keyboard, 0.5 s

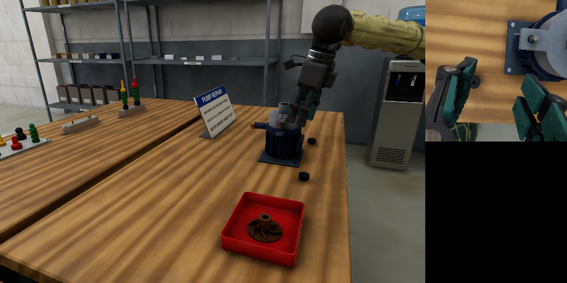R 238 211 722, -17 98 14, 59 -1 81, 55. Camera 390, -1 36 93, 100 3 0

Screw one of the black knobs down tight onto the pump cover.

> d6 f93 s41 k7 e7 l8
